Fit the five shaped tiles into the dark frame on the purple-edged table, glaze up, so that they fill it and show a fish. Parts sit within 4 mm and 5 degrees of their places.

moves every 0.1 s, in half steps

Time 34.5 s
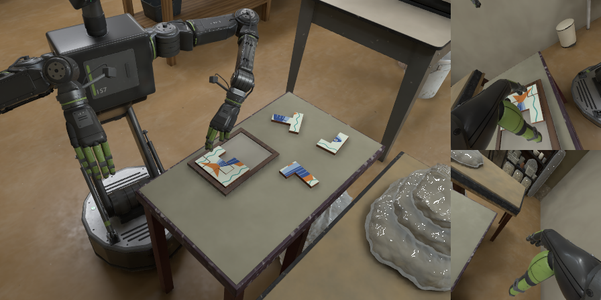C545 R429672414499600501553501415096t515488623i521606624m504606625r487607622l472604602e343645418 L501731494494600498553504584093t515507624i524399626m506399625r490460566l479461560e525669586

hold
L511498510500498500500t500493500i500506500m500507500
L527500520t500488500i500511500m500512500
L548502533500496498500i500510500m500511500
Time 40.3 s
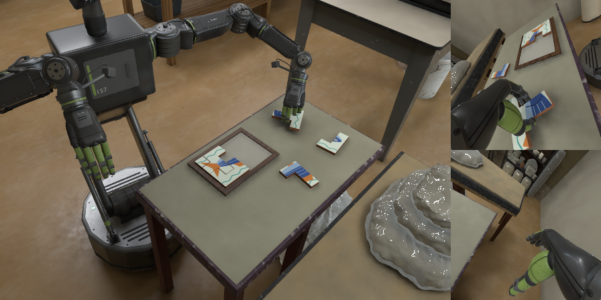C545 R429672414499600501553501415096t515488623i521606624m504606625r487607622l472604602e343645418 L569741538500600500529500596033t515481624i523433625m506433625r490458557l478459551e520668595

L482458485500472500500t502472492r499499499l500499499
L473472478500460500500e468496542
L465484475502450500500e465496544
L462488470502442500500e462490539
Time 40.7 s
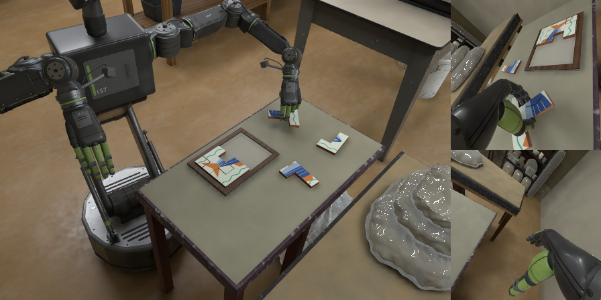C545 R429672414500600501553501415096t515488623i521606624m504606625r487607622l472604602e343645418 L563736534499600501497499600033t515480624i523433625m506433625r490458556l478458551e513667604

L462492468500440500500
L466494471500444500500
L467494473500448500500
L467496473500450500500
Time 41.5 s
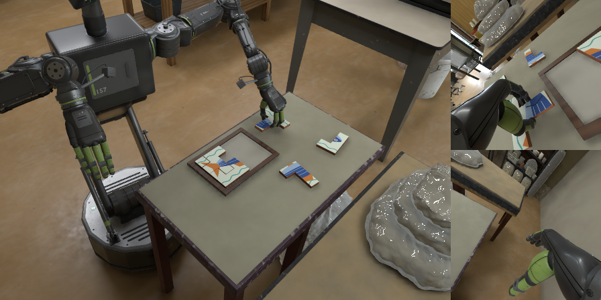C545 R429672414500600501553501415096t515488623i521606624m504606625r487607622l472604602e343645418 L549735522498600501427498568033t515480624i523433625m506433625r490458556l478458551e508664608

L464496469502438498500
L462498466502436498500
L463496464500436498500
L461496464502434498500
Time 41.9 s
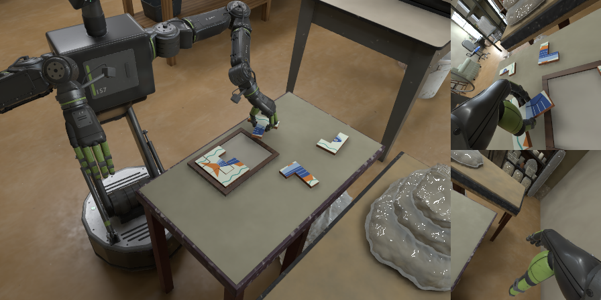C545 R429672414500600501553501415096t515488623i521606624m504606625r487607622l472604602e343645418 L542735515498600501406498534033t515480624i523433625m506433625r490458556l478458551e517667598

L458496466502434500500
L458498466502436500500
L458500468504436501500e551508384
L458500468504436501500
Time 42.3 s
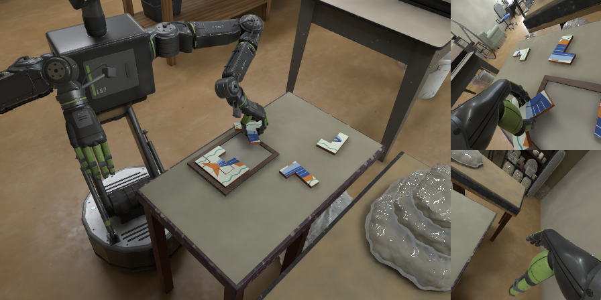C545 R429672414499600501553501415096t515488623i521606624m504606625r487607622l472604602e343645418 L532735507498600501402498480033t515480624i523433625m506433625r490458556l478458551e529670576

L460500466504436501500
L458504468504438503500
L462504472504444503500
L469506477504454501500e504504428
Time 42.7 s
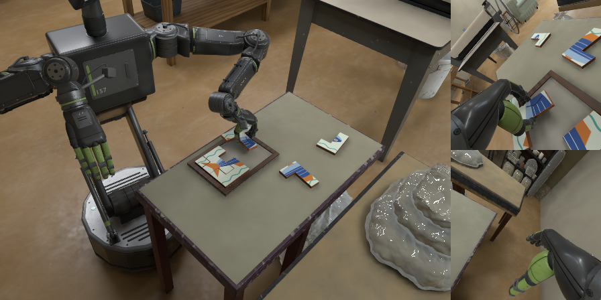C545 R429672414499600501553501415096t515488623i521606624m504606625r487607622l472604602e343645418 L525737501497600503419499441033t515480624i523433625m506433625r490458556l478458551e533673554

L478512485502466500500e500494443
L485512490502478500500e500486460
L490506497
L496500499500498500500
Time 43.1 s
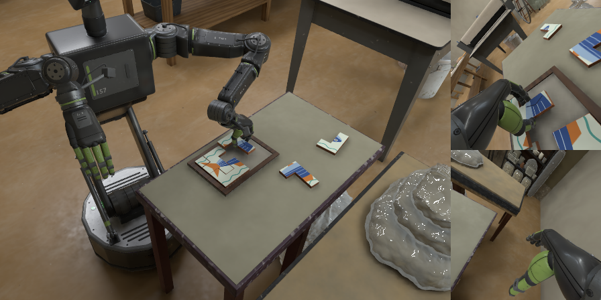C545 R429672414500600501552501415096t515488623i521606624m504606625r487607622l472604602e343645418 L522739499497600504428500430033t515480624i523433625m506433625r490458556l478458551e534671546

hold
hold
L500496502500500502500
L504498503502500502500
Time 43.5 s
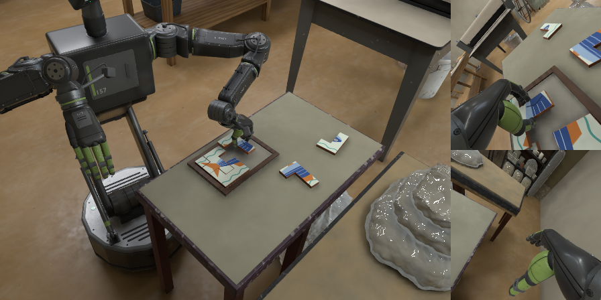C545 R429672414500600501553501415096t515488623i521606624m504606625r487607622l472604602e343645418 L522739499496600503428500430033t515480624i523433625m506433625r490458556l478458551e534671546

L508500503504500503500
L507502505506500503500
L507504505504498503500e500492498
L504506503502500502500e499488492
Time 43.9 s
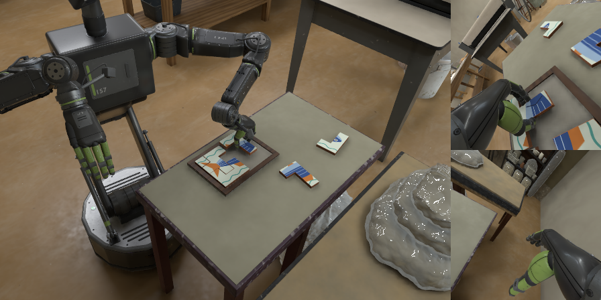C545 R429672414500600501553501415096t515488623i521606624m504606625r487607622l472604602e343645418 L524740500494600506429500430033t515480624i523433625m506433625r490458556l478458551e534671546

L500504500e501490496
L498504502
L498504500
L498506500
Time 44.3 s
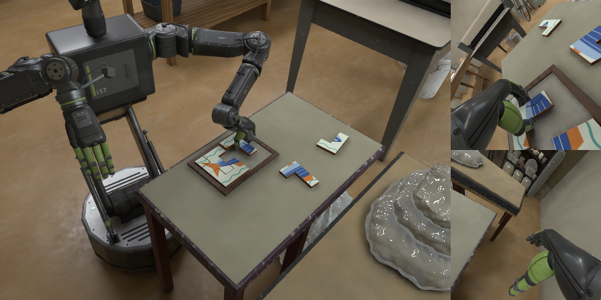C545 R429672414500600501553501415096t515488623i521606624m504606625r487607622l472604602e343645418 L524742500494600506428500430033t515480624i523433625m506433625r490458556l478458551e534670545

L498508500
L498506502
L498506502
L498504502
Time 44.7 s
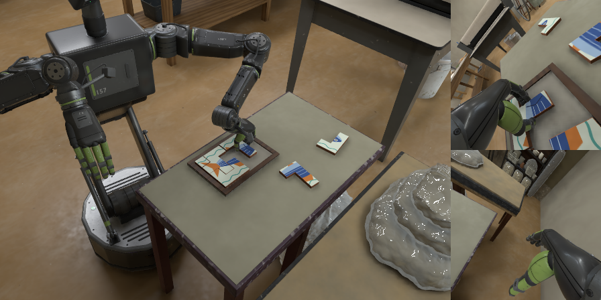C545 R429672414500600501553501415096t515488623i521606624m504606625r487607622l472604602e343645418 L524745500494600506428500430033t515480624i523433625m506433625r490458556l478458551e534671545

hold
L498498502
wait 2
Lt502476494i499512497m499511496r500499500
Lt501490498i500505499m500505498
Lt500501500i500499500m500499500r500501500
L498498500t500503500i500497500m500497500r500501500
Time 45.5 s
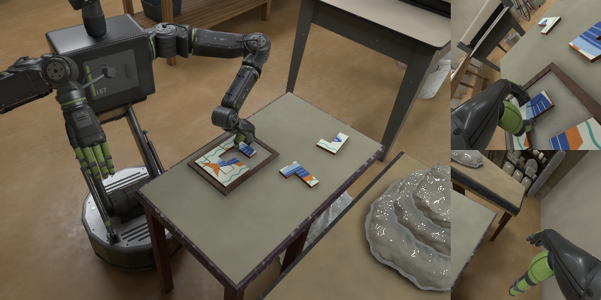C545 R429672414500600501553501415096t515488623i521606624m504606625r487607622l472604602e343645418 L524745500494600506428500430035t515482624i524432625m506432625r490457556l478458551e534671545

Lt500504500i500495500m500496500
Lt500509500i500487500m500487500r500501504l500501503
Lt500506500m500489500r500501503
Lt500502500i500493500r500501507l501502506
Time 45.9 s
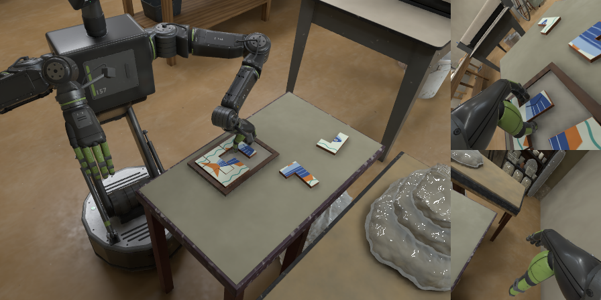C545 R429672414500600501553501415096t515488623i521606624m504606625r487607622l472604602e343645418 L524745500494600506428500430054t515489624i524420625m506420625r490459559l478459553e534671545

Ll501501503
Lr500500504
L500496502t500499500r500500502l500500502
L500480502r500500502
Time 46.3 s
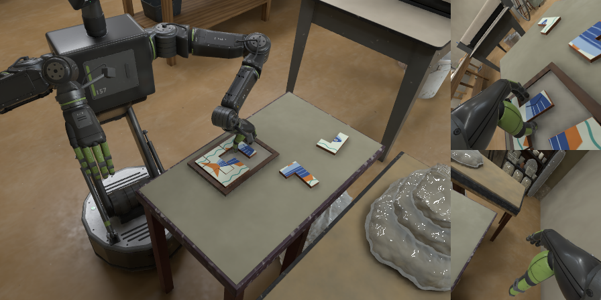C545 R429672414500600501553501415096t515488623i521606624m504606625r487607622l472604602e343645418 L524745500494600506428500430055t515488624i524419625m506419625r490460564l478460557e534671545

L500460502
L512452502500506500500r500500501l500500501
L532456503498516500500l501500501
L560468505498530500500
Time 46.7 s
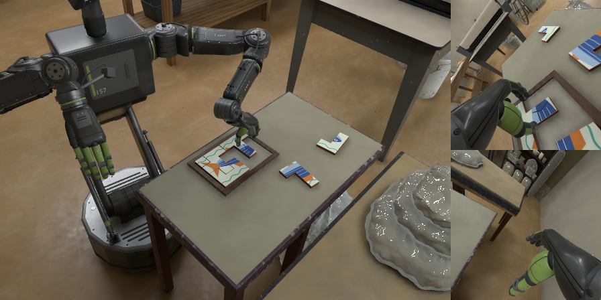C545 R429672414500600501553501415096t515488623i521606624m504606625r487607622l472604602e343645418 L527736500494600506425500434055t515488624i524419625m506419625r490460566l478461559e534668549

L582480508496542499500
L602488509496552501500l500500501
L616492509496558499500e488492581
L622496509494562499500
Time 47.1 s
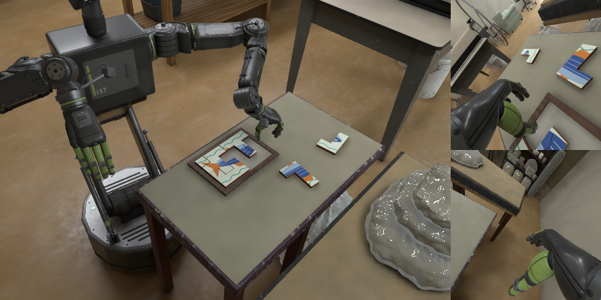C545 R429672414500600501553501415096t515488623i521606624m504606625r487607622l472604602e343645418 L549733501495600505406497466055t515488624i524419625m506419625r490460566l479461560e532666564

L622498509494564499500
L622498509494564497500
L622500509494562497500
L620502509494562497500
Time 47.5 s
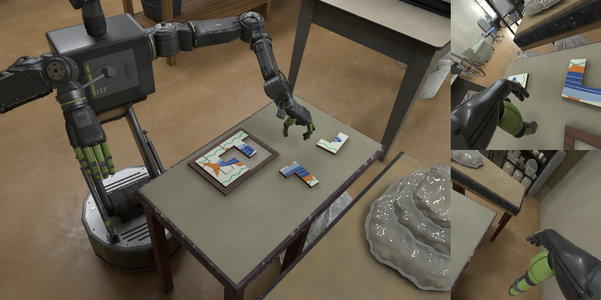C545 R429672414500600501553501415096t515488623i521606624m504606625r487607622l472604602e343645418 L575734502496600503401496512055t515488624i524419625m506419625r490460566l479461560e529667576

L616504509494560497500
L604506507494554497500
L590508505496548497500
L572514504497538495500
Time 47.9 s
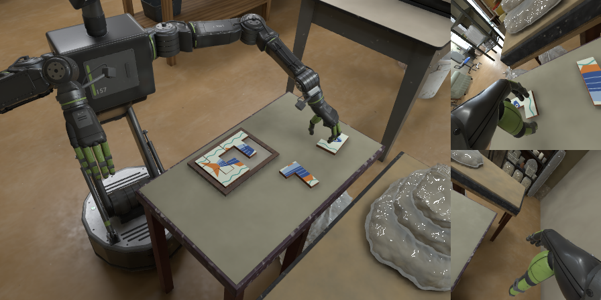C545 R429672414500600501553501415096t515488623i521606624m504606625r487607622l472604602e343645418 L598736504497600502414497551055t515488624i524419625m506419625r490460566l479461560e531668572

L552520501497526495500e512504459
L530518502496514497500e506504471
L512506500498506498500
hold
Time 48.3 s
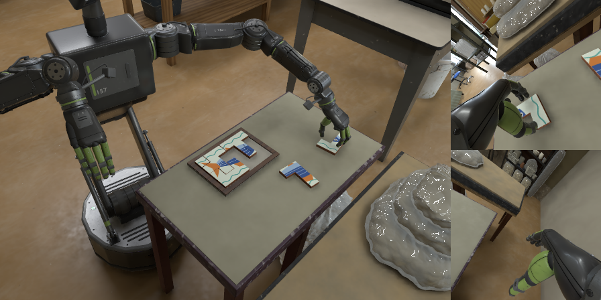C545 R429672414499600501553501415096t515488623i521606624m504606625r487607622l472604602e343645418 L606740504499600500421499562055t515488624i524419625m506419625r490460566l479461560e532669566

hold
Lt500501500i500499500m500499500
L496500499t500513500i500487500m500487500
L496502497498500498500t500518500i500484500m500481500
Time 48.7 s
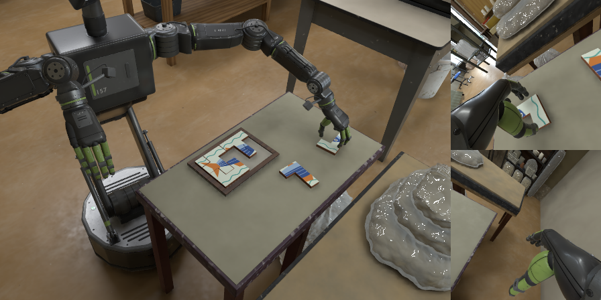C545 R429672414500600501553501415096t515488623i521606624m504606625r487607622l472604602e343645418 L606740504500600500421500562070t515496625i524410626m506410625r490460566l479461560e532669566

L499506496t500516500
L498510498i500493500
L498514498i500496500
L498518500
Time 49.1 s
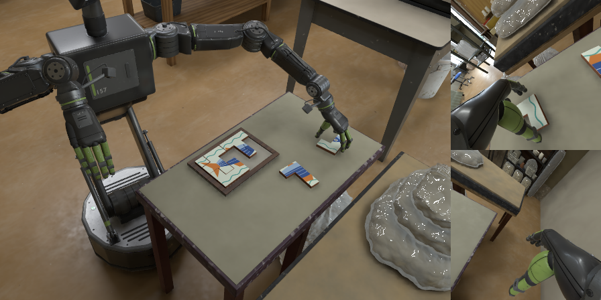C545 R429672414500600501553501415096t515488623i521606624m504606625r487607622l472604602e343645418 L606743503500600500421501562093t515508624i524400625m506400625r490460566l479461560e532670565

L496518499
L498514500
L498508500
L498502500
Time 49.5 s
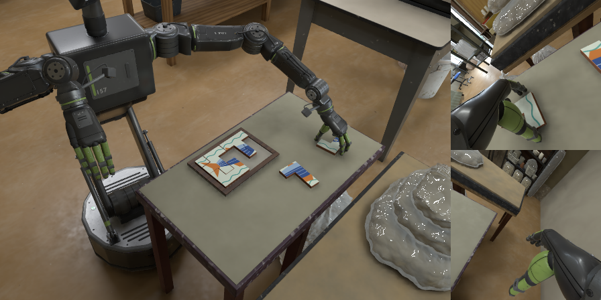C545 R429672414499600501553501415096t515488623i521606624m504606625r487607622l472604602e343645418 L606746503500600500421501562093t515508624i524399625m506400625r490460566l479461560e532672564

hold
L496498501
hold
hold
Lt500496500i500505500m500505500
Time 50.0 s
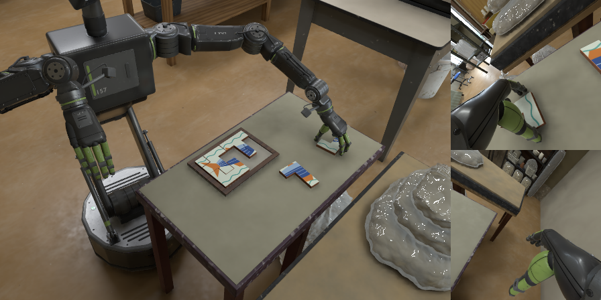C545 R429672414500600501553501415096t515488623i521606624m504606625r487607622l472604602e343645418 L606747503500600500421501562093t515508624i524399625m506400625r490460566l479461560e532672564

hold
Lt500496500i500504500m500505500
Lt500496500i500504500m500505500
Lt500496500i500504500m500505500
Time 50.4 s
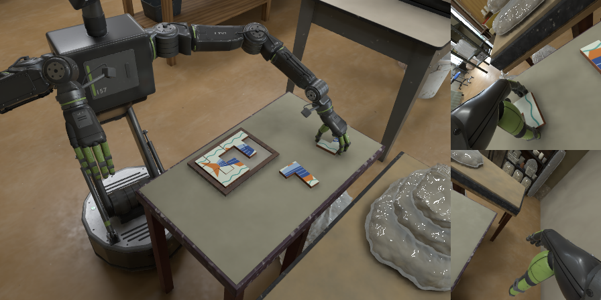C545 R429672414500600501553501415096t515488623i521606624m504606625r487607622l472604602e343645418 L606747503500600500421501562081t515502625i524406626m506406625r490460566l479461560e532672564

Lt500496500i500504500m500505500
Lt500502500i500504500m500505500
Li500504500m501500500
Lt500493500i500501500m500502500
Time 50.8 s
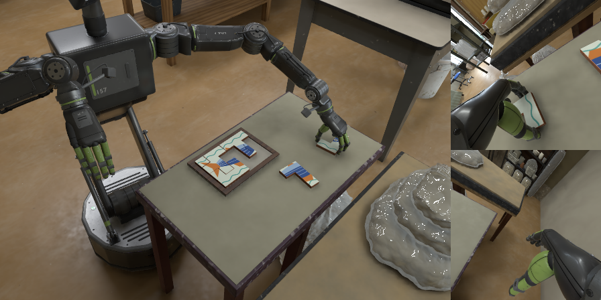C545 R429672414499600501553501415096t515488623i521606624m504606625r487607622l472604602e343645418 L606747503500600500421501562077t515503624i524411625m506410625r490460566l479461560e532672564

Lt501480500i499506500m500507499r500500498l500500498
L498496500t501469499i499513500m500514498r500500497
Lt501469498i499517500m500516498r500500497l501500497
Lt501468498i499518500m500518498r500500497
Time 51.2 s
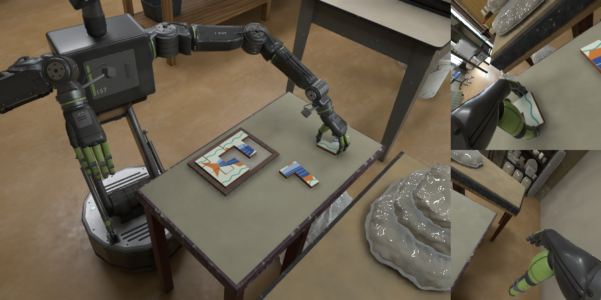C545 R429672414499600501553501415096t515488623i521606624m504606625r487607622l472604602e343645418 L606747503500600500421501562073t515498625i524411625m506411625r490460563l479460557e532672564

Lr500500497l501499498
Lt501468497i499517499r500500497l501500498
Lm499516497r500500497l500500498
hold
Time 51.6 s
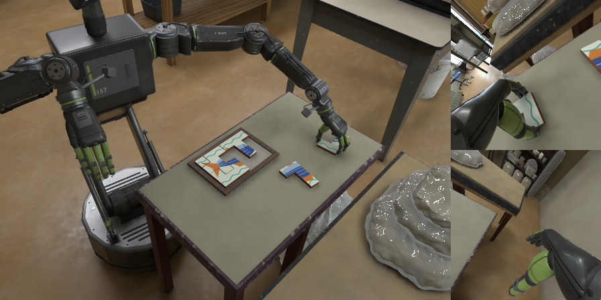C545 R429672414499600501553501415096t515488623i521606624m504606625r487607622l472604602e343645418 L606747503500600500421501562072t515499625i524412626m507411625r490460560l479460555e532672564

Li499516499r500499497l500500498
hold
Ll500499498
L498494502
Lm500516498r500499499
hold
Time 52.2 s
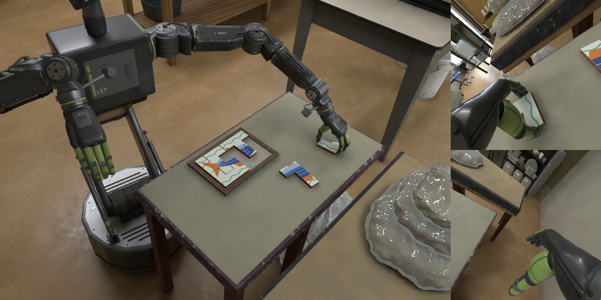C545 R429672414499600501553501415096t515488623i521606624m504606625r487607622l472604602e343645418 L606747503500600500421501562072t515499624i524412625m506412625r490458557l478459552e532672564

hold
L496478499r499499499l500499499
L494460499500498500500
L482452497500490500500
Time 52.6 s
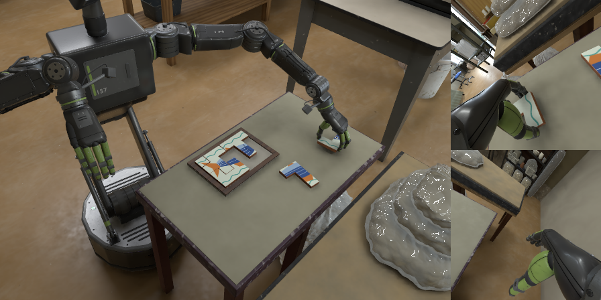C545 R429672414499600501553501415096t515488623i521606624m504606625r487607622l472604602e343645418 L606742503500600500420500560072t515499624i524412625m506411625r490458556l478458551e532670565

L466454495500480500500
L449464491500470500500
L435478487502462498500
L422486483502452498500
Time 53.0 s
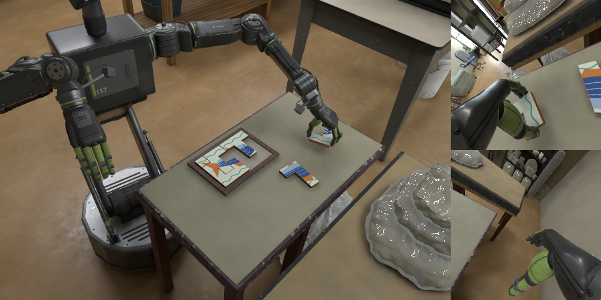C545 R429672414500600501553501415096t515488623i521606624m504606625r487607622l472604602e343645418 L594736501501600501408500539072t514499624i524412625m506411625r490458556l478458551e531667572

L410490481502442498500
L400492478502438498500e505492477
L398494477502438498500e510488457
L398496477502438498500
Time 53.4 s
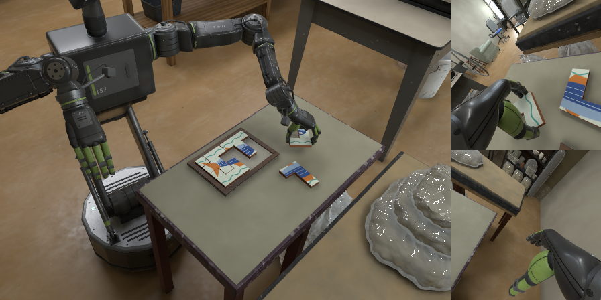C545 R429672414499600501553501415096t515488623i521606624m504606625r487607622l472604602e343645418 L573735496502600502400502495072t514499624i524412625m506411625r490458556l478458551e532666569

L396498479502436498500
L396502479502436498500
L396504479504438499500
L404504480504444499500e502500413
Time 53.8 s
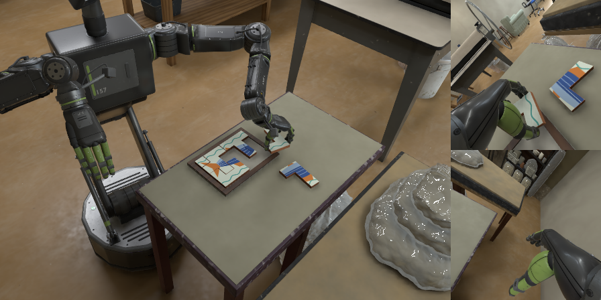C545 R429672414499600501553501415096t515488623i521606624m504606625r487607622l472604602e343645418 L552736492503600504413505451072t514499624i524412625m506411625r490458556l478458551e534666553

L415506484502450500500e499502425
L435510489502462500500t503467497r500499500
L454514493504474501500
L474510496502484502500
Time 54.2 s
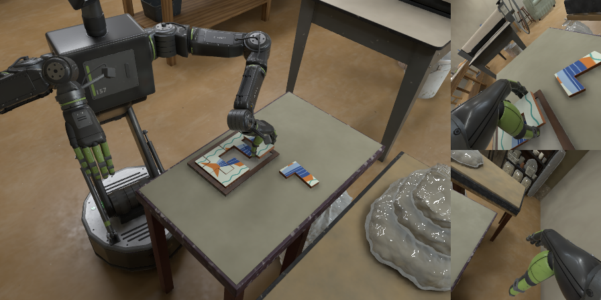C545 R429672414500600501553501415096t515488623i521606624m504606625r487607622l472604602e343645418 L540738490503600506428506431072t516499624i524411625m506411625r490457556l478458551e533667541

L488504498
hold
hold
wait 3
L500498500t501467497
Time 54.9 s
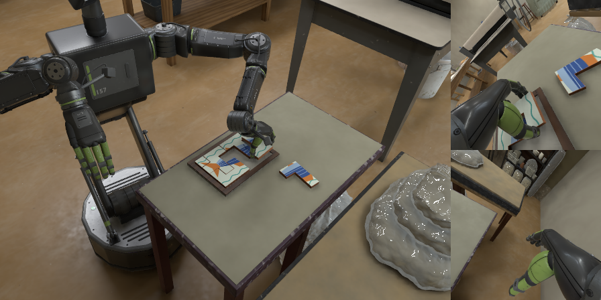C545 R429672414500600501553501415096t515488623i521606624m504606625r487607622l472604602e343645418 L540739490502600506429506430072t516499624i524411625m506411625r490457556l478458551e533668539

hold
L498498502
L498498502
hold
L498498502502500500500
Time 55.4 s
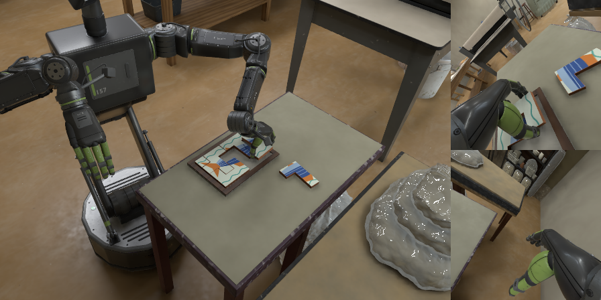C545 R429672414500600501553501415096t515488623i521606624m504606625r487607622l472604602e343645418 L540739490502600506429506430072t516499624i524411625m506411625r490457556l478458551e533668539

L500502500506502503500
L500504500507502505500
L500506500
L500506502
